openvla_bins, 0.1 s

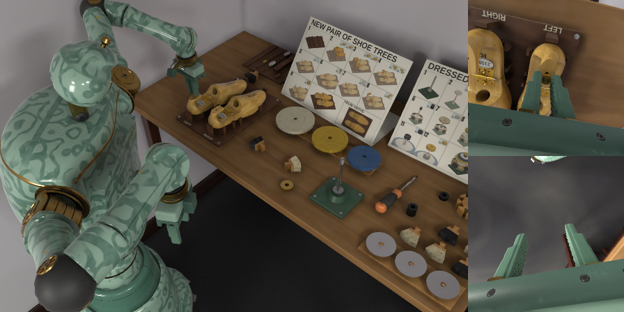R -122 161 1070, 5 70 71, 20 -70 68, 53. L -141 -228 1659, 10 69 72, -69 -47 55, 14. Base. Camera 1982, -6 -71 -71

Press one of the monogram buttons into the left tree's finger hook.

128 128 128 128 128 128 122 127 129 129 129 128 128 15 128 128 128
